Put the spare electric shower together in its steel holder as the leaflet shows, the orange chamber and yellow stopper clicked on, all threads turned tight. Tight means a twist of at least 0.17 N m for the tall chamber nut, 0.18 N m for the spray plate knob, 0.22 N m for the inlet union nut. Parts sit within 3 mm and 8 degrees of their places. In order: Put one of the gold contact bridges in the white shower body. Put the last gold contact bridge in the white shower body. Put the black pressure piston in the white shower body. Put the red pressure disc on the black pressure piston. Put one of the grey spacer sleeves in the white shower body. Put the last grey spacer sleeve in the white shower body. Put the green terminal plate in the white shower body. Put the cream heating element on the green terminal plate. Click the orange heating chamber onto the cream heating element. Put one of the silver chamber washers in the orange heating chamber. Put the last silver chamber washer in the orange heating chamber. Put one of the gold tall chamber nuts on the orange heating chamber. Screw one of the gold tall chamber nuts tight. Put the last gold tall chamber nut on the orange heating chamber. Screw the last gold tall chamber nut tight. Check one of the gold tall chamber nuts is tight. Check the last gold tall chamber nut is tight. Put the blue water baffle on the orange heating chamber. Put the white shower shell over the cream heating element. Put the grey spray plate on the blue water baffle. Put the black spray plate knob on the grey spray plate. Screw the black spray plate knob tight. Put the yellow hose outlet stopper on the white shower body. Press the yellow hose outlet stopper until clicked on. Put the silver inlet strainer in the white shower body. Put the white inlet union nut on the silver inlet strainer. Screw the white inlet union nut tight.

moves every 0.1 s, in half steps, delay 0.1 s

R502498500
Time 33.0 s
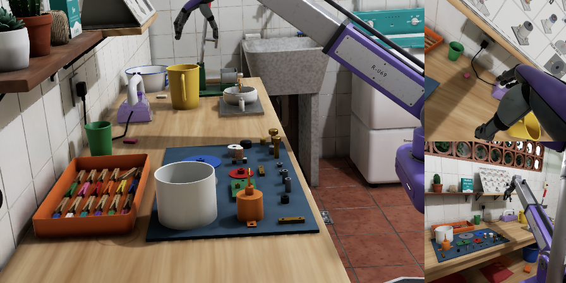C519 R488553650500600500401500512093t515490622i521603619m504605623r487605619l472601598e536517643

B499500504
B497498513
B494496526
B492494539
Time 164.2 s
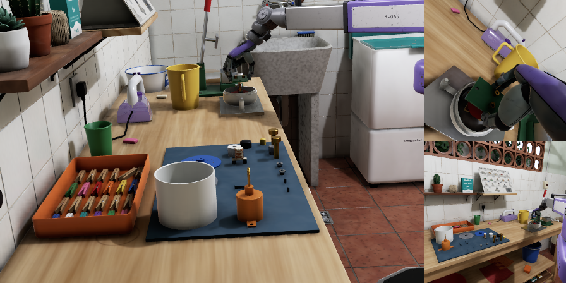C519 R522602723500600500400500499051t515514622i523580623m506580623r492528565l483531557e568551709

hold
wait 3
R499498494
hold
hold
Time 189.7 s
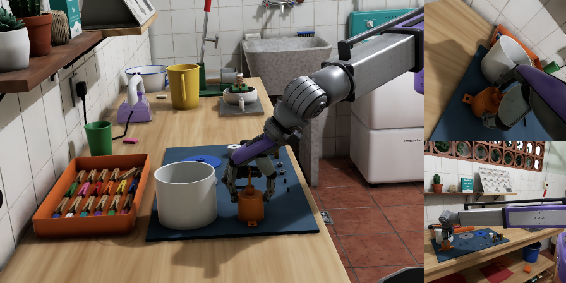C519 R516616497500600500402500520046t515516622i524576623m506576623r492531576l482532568e562562512

Rt506550476i497470492m499471489r500499496l502500496
Rr500499496l501500496
Rr500499496l501499496
Rr500499496l500499496
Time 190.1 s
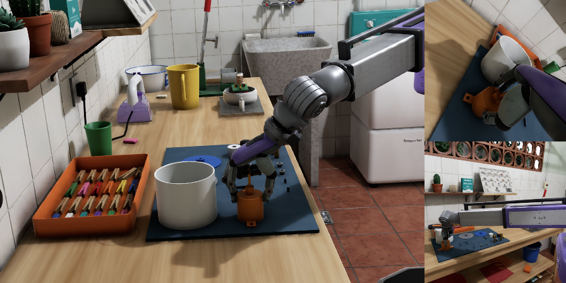C519 R516616497500600500402500520044t515516622i524576623m504576623r492530572l484531563e562562512

Rr500499496l500500497
R499490506r500499496l500500498
R501474512r500499496l500501498
R500462536
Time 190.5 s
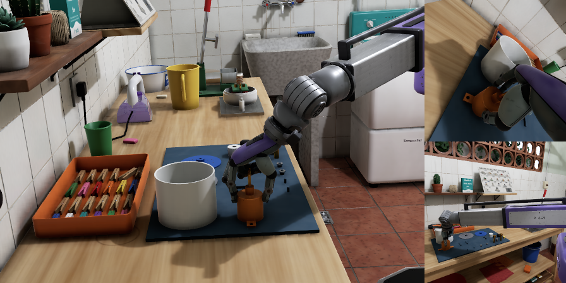C519 R515615498500600500402500520044t515516622i524576623m504576623r492528568l483530559e562561512

R499458568r500500497
R495464598
R496470612
R495476620t505550475r500501498l501500500
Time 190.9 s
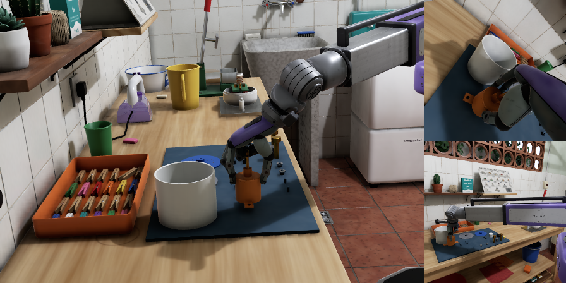C519 R515608511500600500402500520044t516516622i524576623m504576623r492528565l483531557e563555527

R495480620
R495482620
R497484620
R497484620
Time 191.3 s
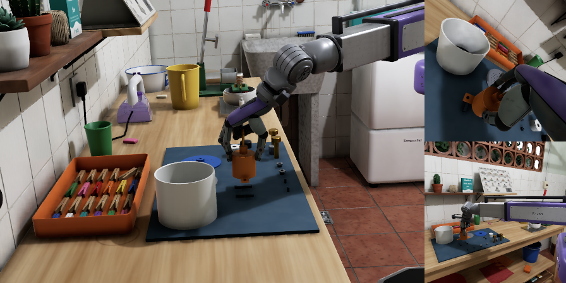C519 R515604535500600500402500520044t515517622i524576623m504576623r492529564l483531557e564552548

R497486620
R495486620
R495484620
R497484620
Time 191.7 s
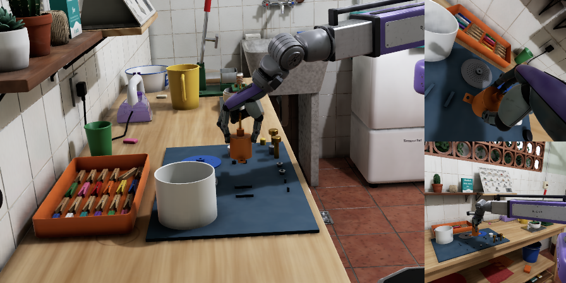C519 R514602558500600500402500520044t515517622i524576623m504576623r492529564l483531557e565550568

R499484621
R499484621502500500500
R499484619
R499484621
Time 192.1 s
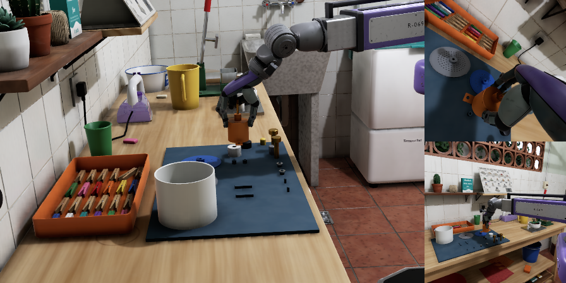C519 R514599582500600500402500520044t515517622i524576623m504576623r492529564l483531557e566548588

R499486619
R501486619
R503486621
R503484619t504550476i496469492r499500498
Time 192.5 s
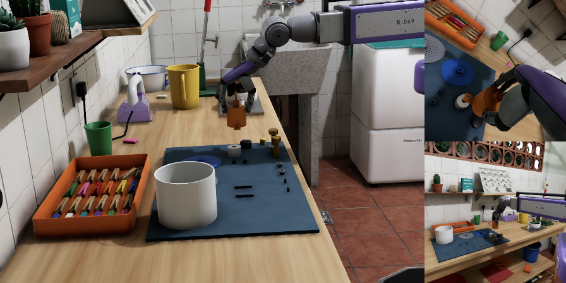C519 R514596606500600500402500520044t515517622i524576623m504576623r492529564l483531557e567545607

R503484619500498500500
R503484619
R505486619
R505486619
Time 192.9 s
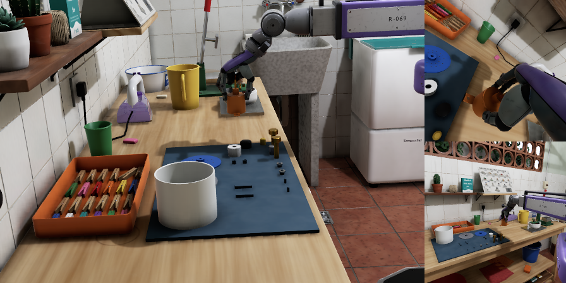C519 R515594629500600500402500519045t514516622i522576623m503576623r492529564l483531556e568543626

R507486619
R507486617
R507484619
R507484619
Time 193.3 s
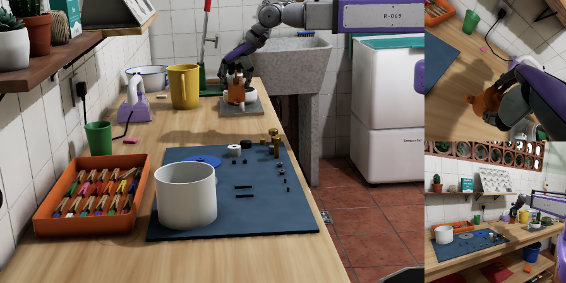C519 R516591653500600500402500519045t514516622i522576623m503576623r492529564l483531556e568541646

R507484617
R509486618
R509486618
R509486618502500500500
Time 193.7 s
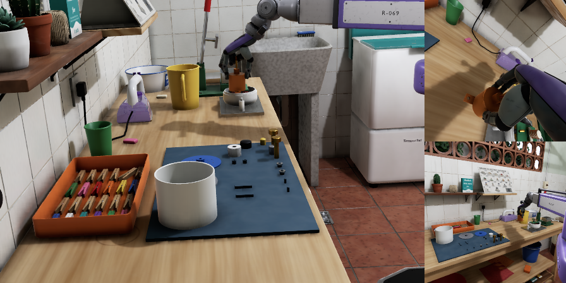C519 R518588676500600500402500519045t514516622i522576623m503576623r492529564l483531556e568539665

R509484618
R509484618
R509486618t504550475i499470492
R508488614
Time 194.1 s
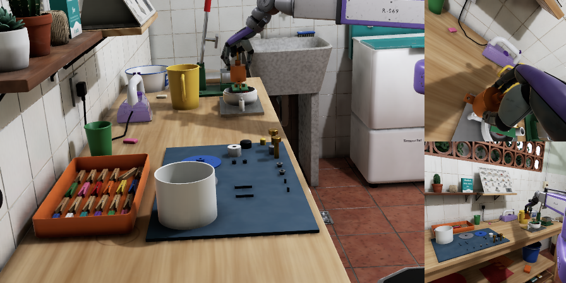C519 R520586699500600500402500518045t514516622i522576623m503576623r492529564l483531556e568537686

R506492607
R506498589
R505504561
R504504535t510549476i496470492m501470488
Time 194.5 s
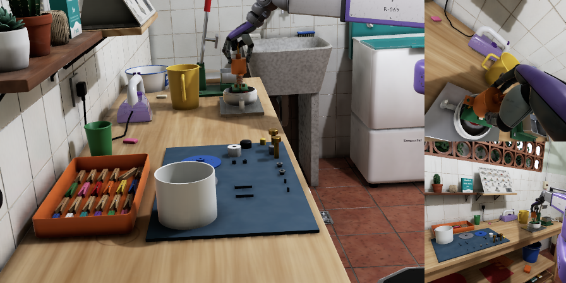C519 R522585720500600500402500519044t509517622i524576623m504577623r492529564l483531556e568536702

hold
R502498502502500500500
hold
hold
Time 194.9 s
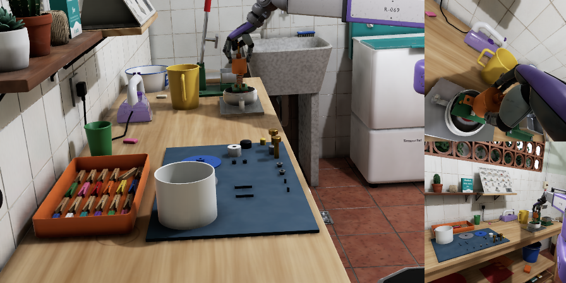C519 R522586723500600501402500518044t510517622i523576623m504577623r492529564l483531556e569537704

Rt510550476
hold
R500498496
R499498494
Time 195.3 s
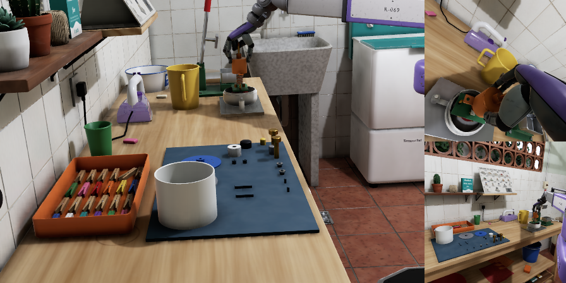C519 R522586723500600501402500518045t512516622i523576623m504576623r492529564l483531556e568537704

hold
hold
hold
R500500498500502500500
R500502496500504500500
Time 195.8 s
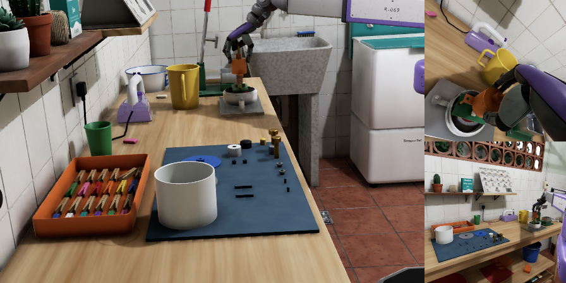C519 R522586722500600501402500519045t513516622i523576623m504576623r492529564l483531556e568537703

R500506496502506500500
R500512496t509550475
R500522498
R500532498
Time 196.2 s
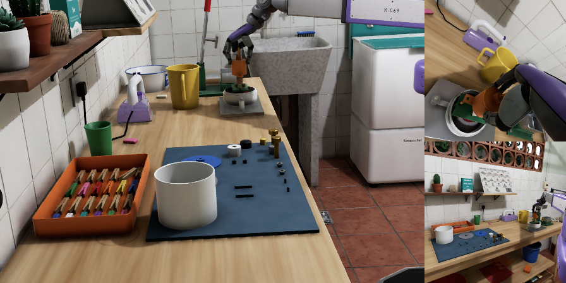C519 R522588722500600502402500521045t515516622i523576623m504576623r492529564l483531556e568539702

R500540498
R500540498
R500532498
R502532498t503551475m502473489
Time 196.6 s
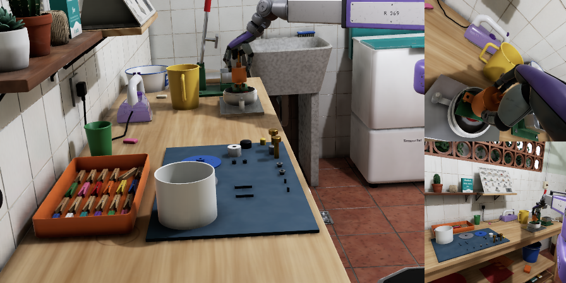C519 R521594722500600502402499521044t517516622i522576623m504575623r492529564l483531556e568544702

R500534498t505550475i498471493m501473489
hold
hold
hold
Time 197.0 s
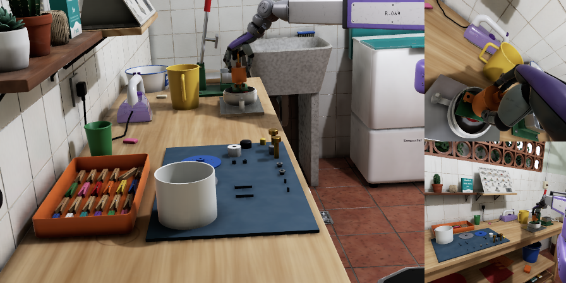C519 R521594722499600502402498522044t517517622i523577623m503576623r492529564l483531556e568545702

hold
R500512500
R500496500
R500480500
R502462498
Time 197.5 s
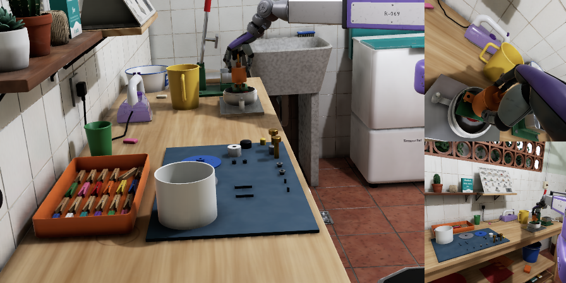C519 R521594722500600502402499521044t518517622i523577623m503575623r492529564l483531556e568543702

R502454498
R500458498
R500476498
hold
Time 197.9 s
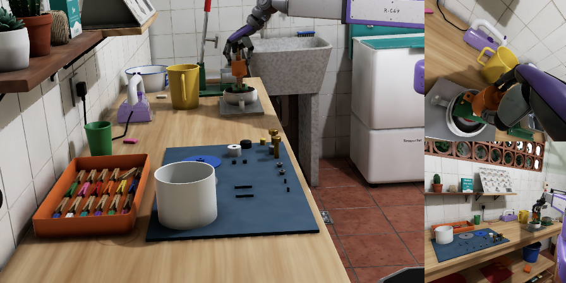C519 R521586722500600502402500521044t518517622i523577623m503575623r492529564l483531556e568537702

hold
hold
R502498500500498500500t503550475
R502498500500494500500
R502498500500492500500
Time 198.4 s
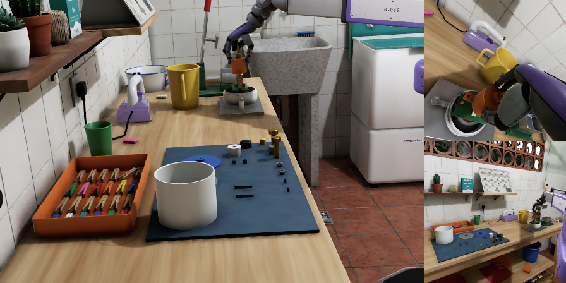C519 R522586722500600502402500520044t518517622i523577623m503575623r492529564l483531556e568537702

R502498498502492500500
R502498498502494500500
R504500498502494500500
R502506500500496500500
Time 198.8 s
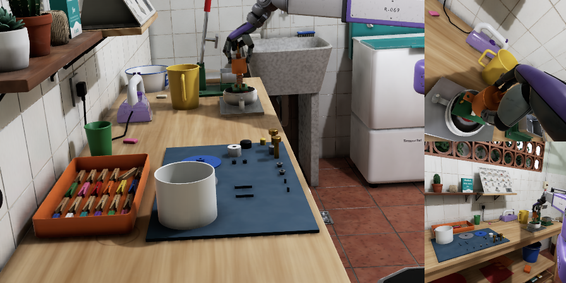C519 R522586722500600503401500515044t518517622i523577623m503575623r492529564l483531556e569537703

R502514500
R500524498
R502532498t502550475
R500540498
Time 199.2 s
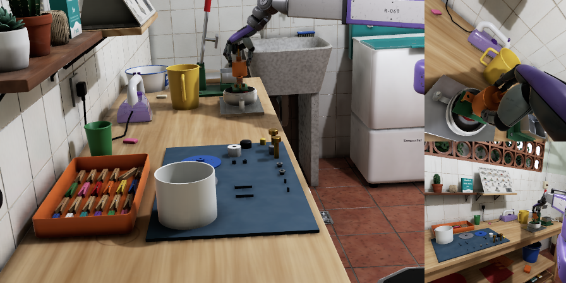C519 R522590722500600502401500514044t518517622i523577623m503575623r492529564l483531556e569541703

R502540498
R500534498
R502526500
R502522504
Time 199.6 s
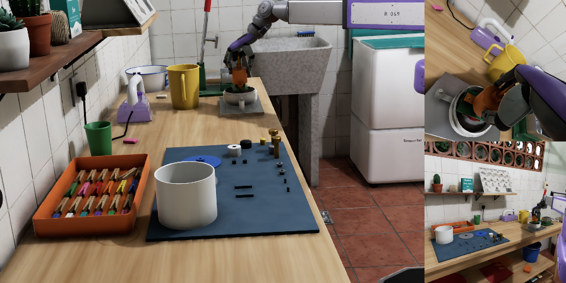C519 R522596721499600502401499514044t518517622i523577623m503575622r492529564l483531556e569546703

R501518506t504550475
hold
hold
R501498508
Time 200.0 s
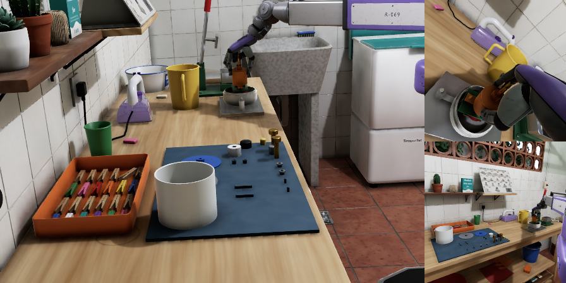C519 R522596721499600503401499514044t519517622i523577623m503574622r492529564l483531556e569546703

R501482508
R503466506500500500500
R502456502
R502454498
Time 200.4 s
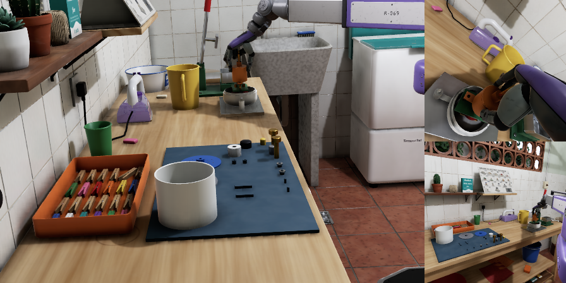C519 R522591722499600503401499514044t519517622i523577623m502575622r492529564l483531556e569541704

R500460498
R500476498
hold
R500496498
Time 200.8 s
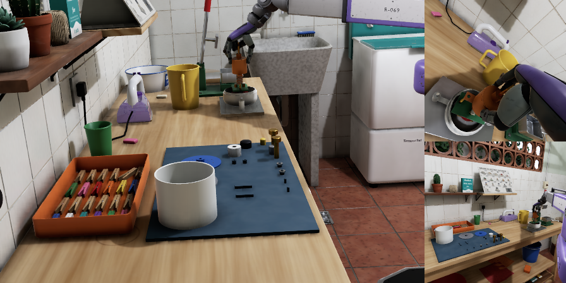C519 R522586722500600503401499514044t519517622i523577623m502575622r492529564l483531556e569537704

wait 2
R502498498498498500500
R502498500496498502500
R502498500494496501500
R500500500494496501500
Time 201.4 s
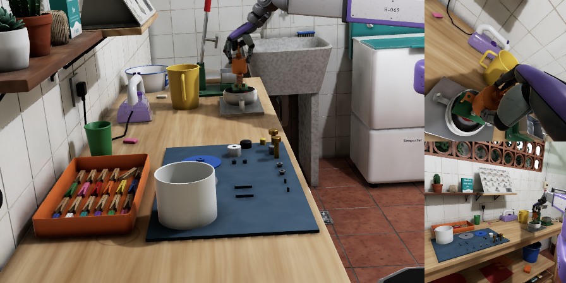C519 R522586722499600501401499513044t519517622i523577623m502575622r492529564l483531556e569537705

R500500500494496501500
R500500500494498503500
R502506498496498502500
R502514498
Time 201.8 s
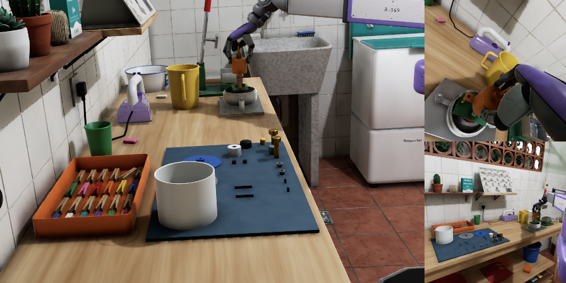C519 R522586722498600496401498511044t519517622i523577623m502575622r492529564l483531556e569538707

R502524498
R500532498
R500540498
R500540498
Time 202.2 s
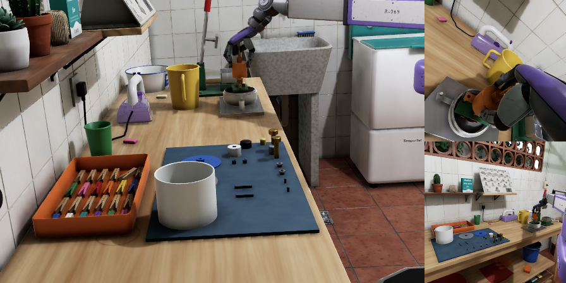C519 R522592722498600496401498510044t519517622i523577623m502575622r492529564l483531556e569543708

R502534498
R502524498
hold
hold
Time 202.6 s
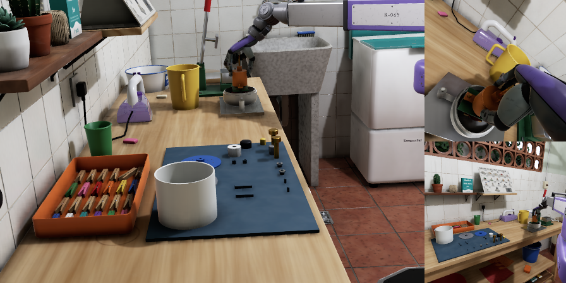C519 R522598722498600496401498510044t519517622i523577623m502575622r492529564l483531556e569548708

hold
R500506498
R500512498
R502516498
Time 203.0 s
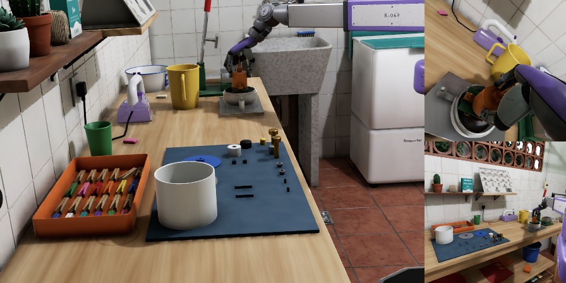C519 R522599722498600496401498510044t519517622i523577623m502575623r492529564l483531556e569549708

R502516498
R502518498
hold
hold
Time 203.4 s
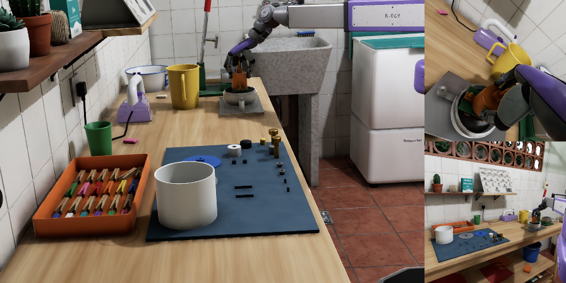C519 R522599722497600496401498510044t519517622i523578623m502575623r492529564l483531556e569549708

R502506498t502547478i498471493m503475490
R502498498t501540484i499476495m503479493r500500498
R502494498t500532490i499480497m503483495l500500499
R502492496t498523494i499485498m502487497
R502492496t498519495i498487498m502489497l500500501
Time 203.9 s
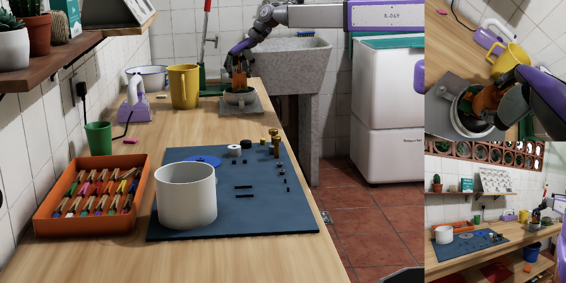C519 R522599723498600496401498511045t519516622i524578623m504576623r492528563l483531555e569549708

Rt497517497i498489499m501490498l501500501
Rt497515497i499490499m501491498
Rt498513497i499491499m501492498l501500501
Rt498512497m501492498
Rt499506499i499495500m501496499
Rt500500501i500499500m500499500r500500499l500500499
Ri500501500m500501500r500500499l500500499
Rt500499500r499500500l500500501
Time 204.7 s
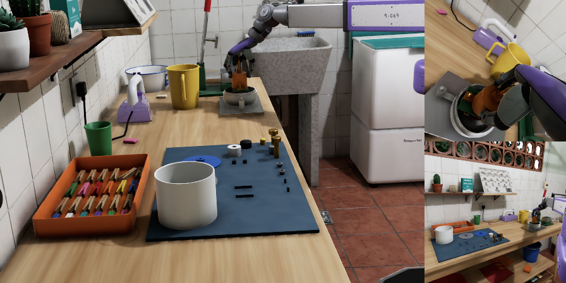C519 R522599722498600496401498511049t519515623i524580623m504578624r492528563l483531555e569548707

Rm500500499r500500501l500500501
Rt500498499i500501500m500500499
Rt500495500i500504500m500504500
Rt498493500i500508500m501509500r500501505l500500505
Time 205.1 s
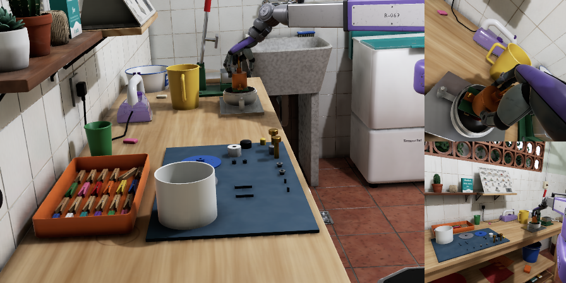C519 R522598722498600496401498510051t519514622i524581623m504580623r492528564l482531556e569548707

Rt497493500m502509500r499501506l500500509
R500498498t497496500m502505500r499503507l500501510
Ri499500500r499502508l500500504
Rt499500500r500501507l500500505
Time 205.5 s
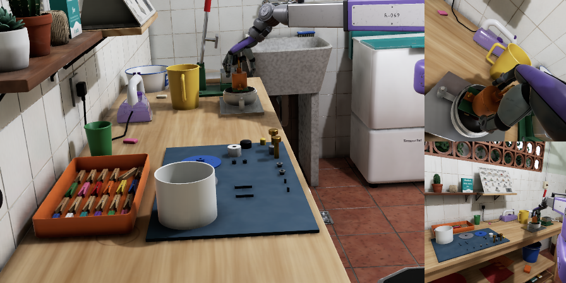C519 R522598722498600496401498510067t516507622i524589623m506589623r492531572l482531564e569548707

Rl500500505
Rl500501505
hold
hold
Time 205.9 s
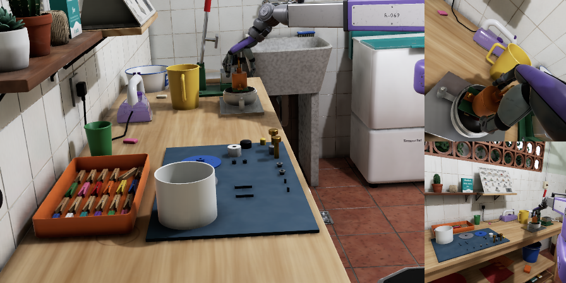C519 R522598722498600496401498510067t515507622i523588623m506589623r492531578l482532570e569548707

R500488498l500501501
R498474498
R498460498
R500456500
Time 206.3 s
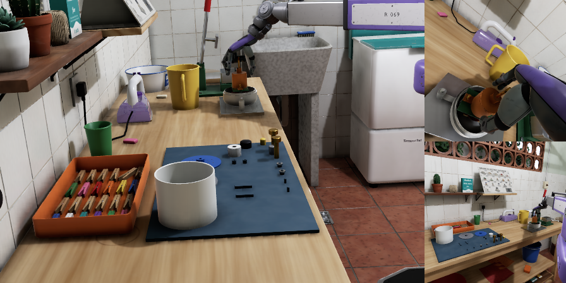C519 R522594722498600496401498510067t515507622i523588623m506589623r492531578l482532570e569545707

R500460498
R500470498
R500482498
hold
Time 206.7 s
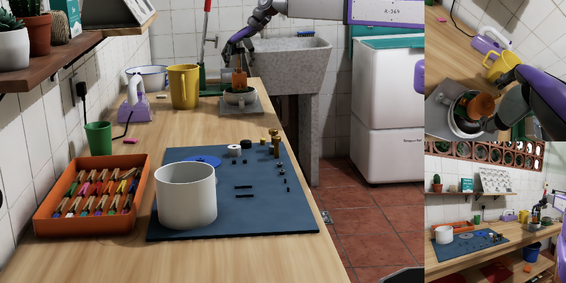C519 R522588722498600496401498510067t515507622i523588623m506589623r492531578l482532570e569540707

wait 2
Ri500501500m500499500
Rt500496500i499505499m499488498
Rt500490500i496510497m499468488
Rt500486500i494513496m499456473
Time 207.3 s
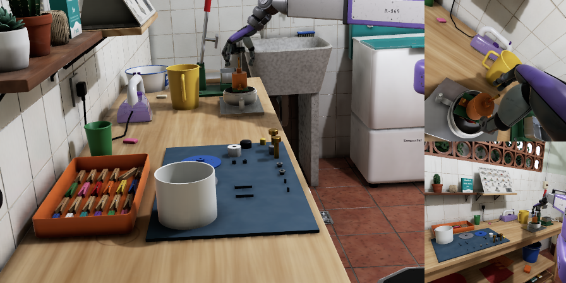C519 R522588722498600496401498510066t515503622i522593622m505574620r492531578l482532570e569540708

Rt500487500i494510497m500466471
Rm501483482
Ri498502499m501494492
Rm501495493
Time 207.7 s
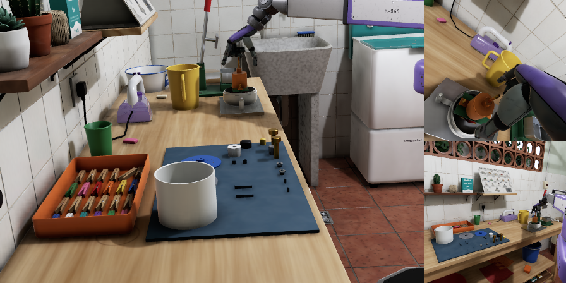C519 R522588722498600496401498510066t515490622i516603619m506540594r492531578l482532570e569540708

hold
R501492490500498500500t500504500i500497501
R503484476500494500500t500507500i500494502
R507482451502488500500t500510499i500491502
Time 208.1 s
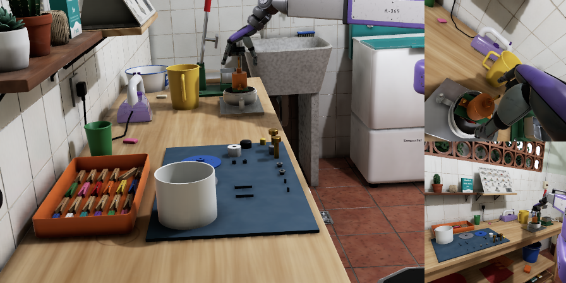C519 R522587721498600496400498509060t515494623i516600620m506536587r492531578l482532570e569539706

R511486421502482500500t500510499i499490502
R513494397504478500500t500510500i499491502
R514500387504476500500t500510500i500495501
R515506383502474500500t500510500i500495501
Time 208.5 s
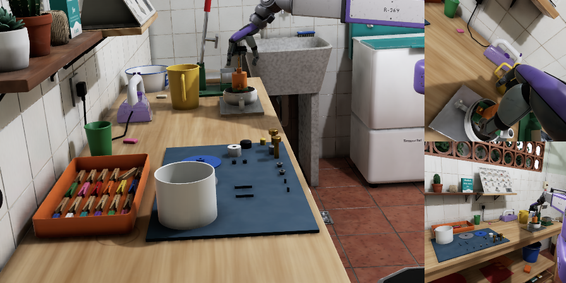C519 R524586703498600499400498495041t515506622i515589622m506536587r492531578l482532570e572538692

R515510383502472500500t500508500i500493501
R517512381502472500500t500506500i500490501
R515514379502472500500t500505500i500489500
R515514383502474500500t500505500i500490500
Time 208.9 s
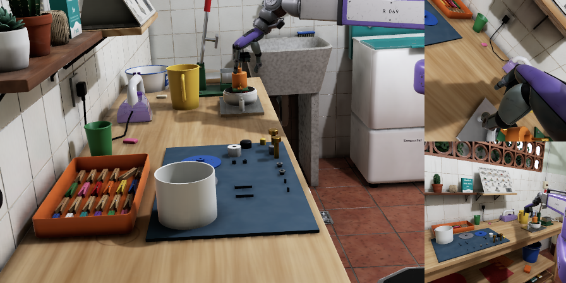C519 R527588679498600500403498476027t515515622i515579623m506536587r492531578l482532570e574540675

R515514385502474498500t500505500i500493500
R517512383502474498500t500506500i500494500
R517512383502474500500t500506500i500495500
R515512383502472500500t500507500
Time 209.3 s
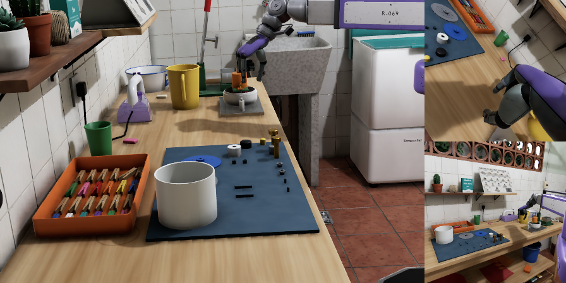C519 R529591657498600503409499460016t515522622i515570623m506536587r492531578l482532570e576542658

R515512383502472500500t500500499i500495499m500500499
R515512385502474500500t501504498i501491498m500499497r500499497l501499498
R517514383500474500500t500502500i500501500m500501500r499500500l500500501
R515514385500474500500t500503500i500501500m500501500l500500501
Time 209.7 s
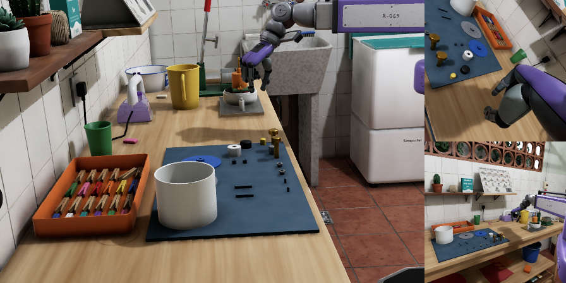C519 R532594634497600504417500444008t516526621i516563622m506536586r492531577l482532569e578544642

R515514383502472498500t500506499i500497500m500499498r500500497l501500498
R515512383502472498500t500506498i501493499m500498496r501499496l502499496
R515512383502474500500t501506499i501494499m500498496r501499496
R515514383502474500500t499496502i499507501m500501503r500501502l500501502
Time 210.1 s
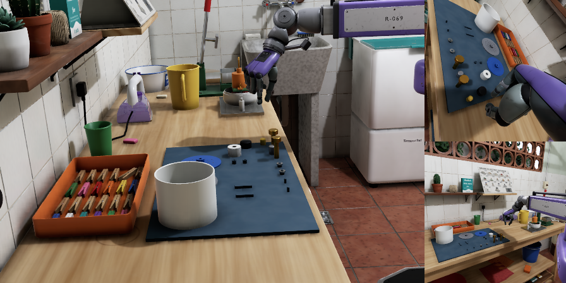C519 R534597610497600506429502429000t516532620i516559622m506535583r492530575l483531567e578545625

R515514385502474500500t499495502r499501503l500501502
R515516385500472500500i499507501l500501502
R515520385500472500500l500501502
R514530387502474500500
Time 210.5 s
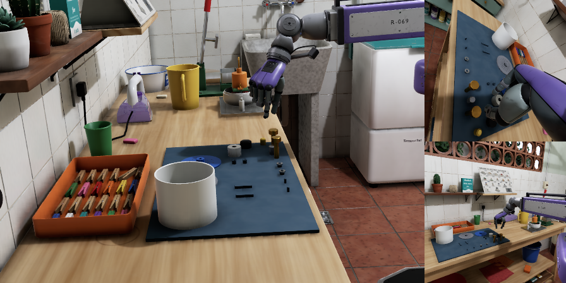C519 R537600590496600508442504419009t515528622i515568623m506536587r491531578l482532569e577547613

R514540391502476500500
R510554405500478500500
R508566424500482500500
R505566450500488500500
